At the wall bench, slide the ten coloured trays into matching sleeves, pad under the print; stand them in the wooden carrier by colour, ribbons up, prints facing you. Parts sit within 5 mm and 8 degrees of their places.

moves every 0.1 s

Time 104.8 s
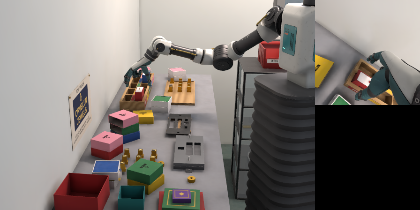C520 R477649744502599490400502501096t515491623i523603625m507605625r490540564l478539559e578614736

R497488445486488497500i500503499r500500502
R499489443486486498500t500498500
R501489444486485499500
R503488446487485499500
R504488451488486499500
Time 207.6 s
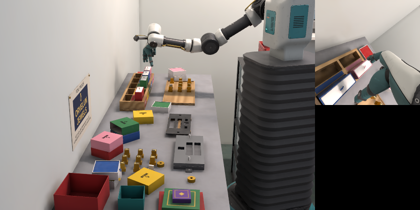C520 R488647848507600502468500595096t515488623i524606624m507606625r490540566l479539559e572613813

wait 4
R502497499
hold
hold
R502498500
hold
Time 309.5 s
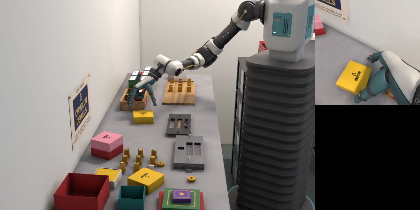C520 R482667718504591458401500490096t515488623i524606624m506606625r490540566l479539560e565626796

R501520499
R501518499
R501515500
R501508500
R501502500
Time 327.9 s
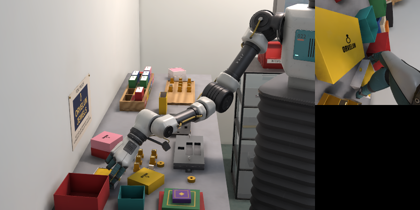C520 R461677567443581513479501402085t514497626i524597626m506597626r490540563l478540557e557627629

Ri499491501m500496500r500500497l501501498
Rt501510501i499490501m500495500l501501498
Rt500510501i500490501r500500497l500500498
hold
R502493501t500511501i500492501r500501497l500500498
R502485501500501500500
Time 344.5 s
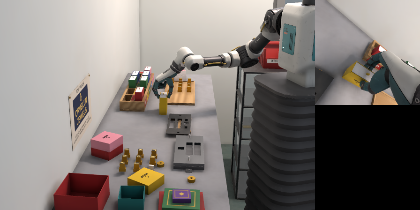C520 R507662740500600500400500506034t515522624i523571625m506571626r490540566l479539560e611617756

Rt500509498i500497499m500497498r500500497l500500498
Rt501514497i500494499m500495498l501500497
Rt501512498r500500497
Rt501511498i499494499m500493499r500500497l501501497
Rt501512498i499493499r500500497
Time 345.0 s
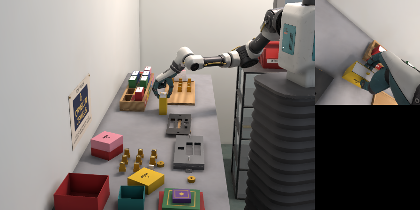C520 R507662740500600500400500506032t515525624i524571625m506571625r490540562l479540556e611617756

Rm500493498r500500497l500500498
Rt501513497r500500497l500500498
hold
R500494499501500501500r500501498l500501498
R499486500502499501500
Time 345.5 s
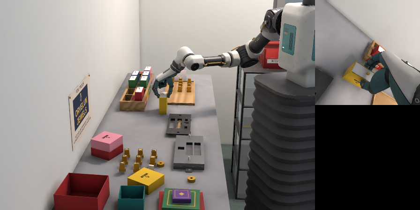C520 R507661740499600501400499506031t515524624i524570625m506570625r491540558l479540553e611617756

R497479503505497503500
R493475508509495506500r499501499l500501499
R489470511514491509500
R485462513518488511500
R480453512521486513500r500501499
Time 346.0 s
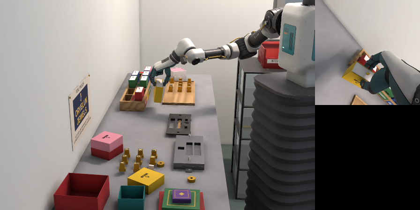C520 R501646746484596522401486490031t515524624i524570625m506570625r490541557l478541552e610608763

R477446511522486514500
R475444510521487513500
R475442511520489512500
R475441513517491511500
R477443515514494510500
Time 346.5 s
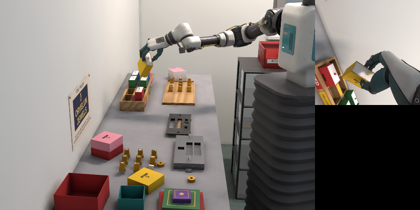C520 R487616754458578546411474464031t515524624i524570625m506570625r490542556l478542551e605595768

R478443520511496510500
R479445525508499509500
R481451534503503507500
R482461544495507504500
R486485547487510501500
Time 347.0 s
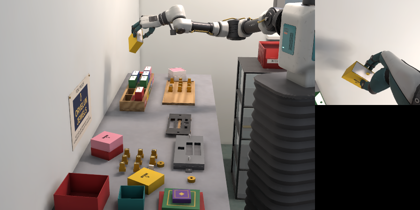C520 R477592772452571551412465467031t515524624i524570625m507570625r490542556l478542551e598587769

R490518542479511497500
R495545530477511494500
R499558517477509492500
R504562505480508491500
R508562498483507491500
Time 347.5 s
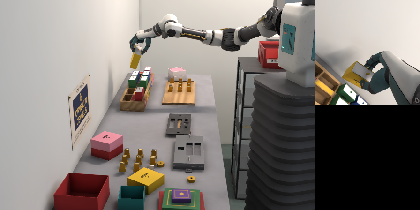C520 R476619783470592526405470495031t515524624i524570625m507570625r490542556l478542551e592598761

R510557495486506492500
R511550495488505493500
R511540495491504494500
R511534494493504494500
R508523495495503496500
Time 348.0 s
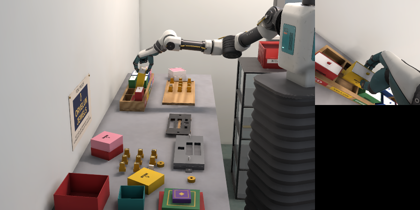C520 R481643780482598510402482508031t515524624i524570625m506570625r490542556l478542551e592606757

R505511497
R502500499
hold
hold
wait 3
R502497499
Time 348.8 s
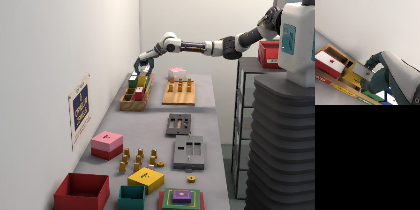C520 R482645780483598509402482509031t515524624i524570625m507570625r490542556l478542551e593607756

hold
hold
hold
R502502500499500500500
R503506501499499501500t502513497i499493498r500501499
R503507500
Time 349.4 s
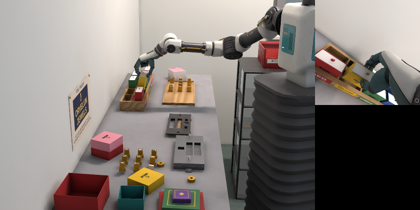C520 R482647780482598508402482508031t516524624i523570625m506570625r490542556l478542551e593607757

R502505499
R502503498
R503501497
R504500496500500499500
R502499497499500498500
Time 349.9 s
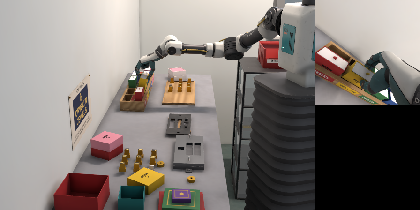C520 R483649779483598508402483508031t516524624i523570625m506570625r490543556l478542551e594607757

R499500499499500496500
R495501501498500494500
R493504502496500492500
R493507503495500491500
R494510503495500492500
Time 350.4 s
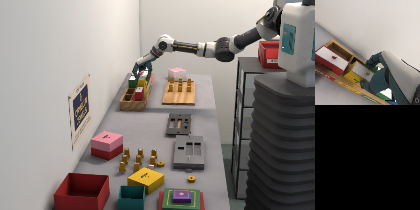C520 R480652781496600501400496509031t516524624i523570625m506570625r490543556l478542551e583607749

R496512502496500495500
R499513501498500498500t501513497m499495499
R502512500
R503508499
R502505499
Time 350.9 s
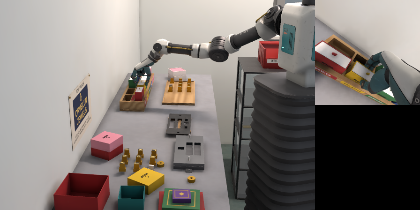C520 R480659781499600499400499508031t516524624i523571625m506570625r490543556l478542551e575605743

R502502499
R502499499500500500500
hold
R502497499
hold
Rt500507499i500496500m500497500
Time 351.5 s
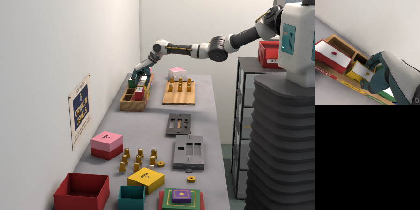C520 R479660782499600498400499508031t516524624i523571625m506570625r490543556l478542551e574605743

Rt499500500i500499500m500499500
Rt500498500i500502500m500502500
Rt500496500i500504500m500504500
Rt500496500i500505500m500505500
Rt500496500i500502500r500500501
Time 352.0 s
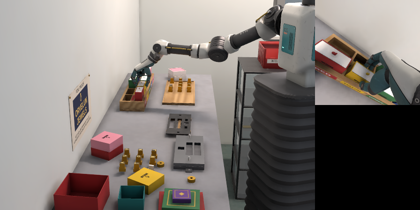C520 R479660782499600498400499508041t516520624i523575625m506575626r490543556l478542551e574605743

Ri500501500r500497503l500499504
Rr500498506l500499503
R502494498i500501500r500499504l500498506
R502487499r500500503
R503480496501498500500t499488500i500512500m501511500r500500502l501499504
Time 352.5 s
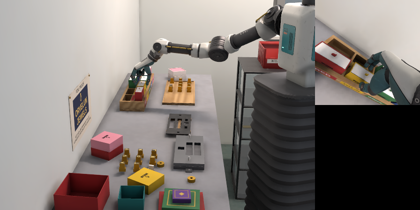C520 R479657781499600499400499508044t516518624i524576625m506576626r490541562l478539558e575605743

R503476490501496500500t499476500i500523500m501523500r500500502
R504476478503490500500t500475500i500525500m500528500r500500502
R506480462504483500500t500481498r500500502l500500501
R508487452506478500500i500507499m500509499r500500502
R508491452506477501500t500496499i500503499r500500502
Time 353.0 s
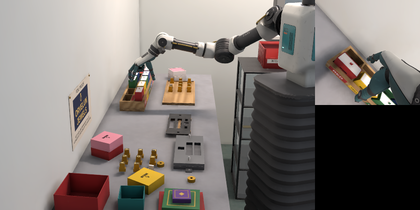C520 R481648766498600506402499482096t515489623i524604625m506606626r490540565l478539560e582608748

R506495459505480500500
R505497470503486500500
R503498482501492500500
R502498492500496500500
R501498497
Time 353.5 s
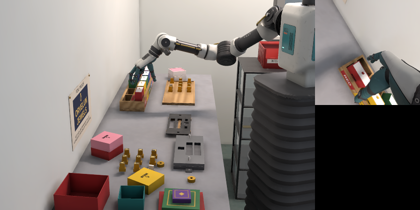C520 R483648755496599510407500464096t515488623i524606624m506606625r490540566l478539560e584611747

hold
hold
hold
B500500506
B500501518
B500501531
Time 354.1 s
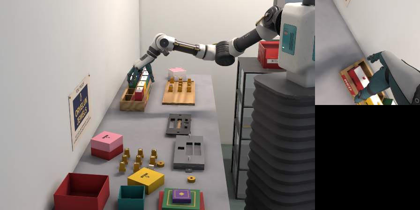C520 R479648749496599509408500461096t515488623i524606624m506606625r490540566l478539560e582611745

B499501542
B499501552
B499502562
B499502569
B499503575
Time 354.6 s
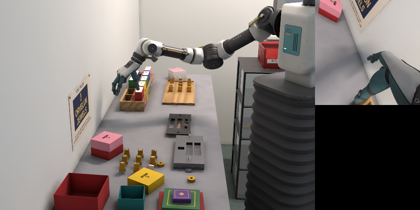C520 R463648711494599508419500442096t515488623i524606624m506606625r490540566l478539560e565611731

B499503577
B499502578
B499502577
B499502573
B499502568
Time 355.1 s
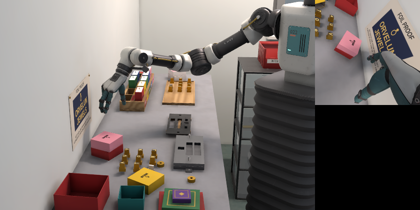C520 R454648657492599507438500422096t515488623i524606624m506606625r490540566l478539560e547611704

B499502560
B499502552
B499501540
B500501529
B500501516
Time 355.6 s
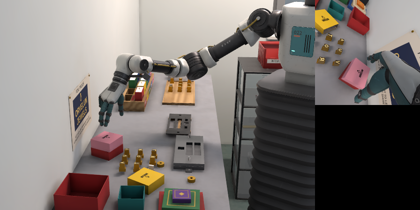C520 R456648627491599505451500413096t515488623i524606624m506606625r490540566l478539560e540611686

hold
hold
hold
hold
hold
hold
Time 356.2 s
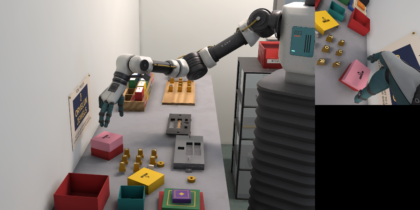C520 R457648626491599505451500413096t515488623i524606624m506606625r490540566l478539560e540611685

R493500500500501501500
R484503501
R476506501
R474508501
R480508500500499500500
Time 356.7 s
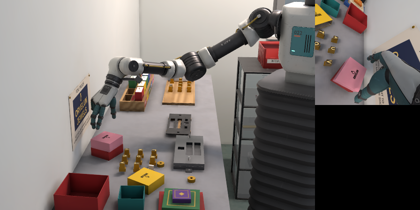C520 R447651627491599505450500413096t515488623i524606624m506606625r490540566l478539560e537608674

R489507500
R497503501
hold
hold
hold
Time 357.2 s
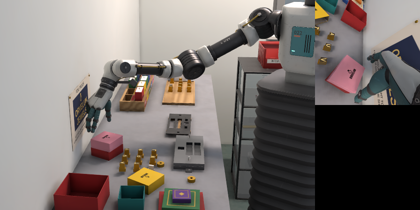C520 R444653627491599505451500413096t515488623i524606624m506606625r490540566l478539560e535605669

hold
R502506500
R502515500
R502520501
R502519501
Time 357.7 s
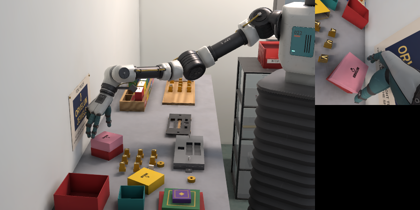C520 R444660627491599505451500413096t515488623i524606624m506606625r490540566l478539560e535605667

R502517500
R503514500
R503506501
R503500501
hold
Rt500506501i500495501m500494500
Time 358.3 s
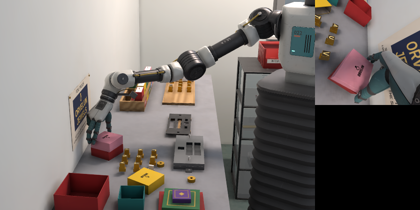C520 R444666627491599505451500413096t515488623i524606624m506606625r490540566l478539560e535605664

Ri500489501m500489500
Rt500507501i500494501m500495500
R503498500t500505501i500495500m500495500
Rt500506502i500499500m500499500
Rt500510503i500495501m500495500r500500497l501500498
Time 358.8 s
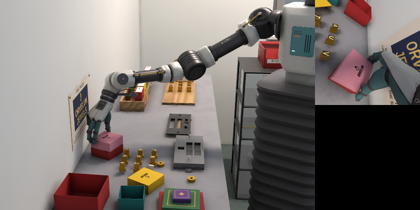C520 R444666627491599505451500413091t515493624i524598625m506599625r490540566l478539560e535605664

Rt501515504i500494502m500493501
Ri499493502r500500497l501500497
Ri499492501m500492500r500500497l501500497
hold
Rr500500497l500500498
Rt500513502r500500497l500500498
hold
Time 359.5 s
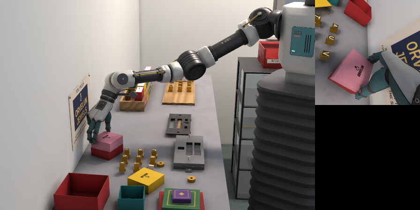C520 R444666627491599505451500413087t515495625i523597626m506597625r491540559l479539554e535605664

Rr500501497l500501498
R503497501
hold
Rr499501499l500501499
R503497501
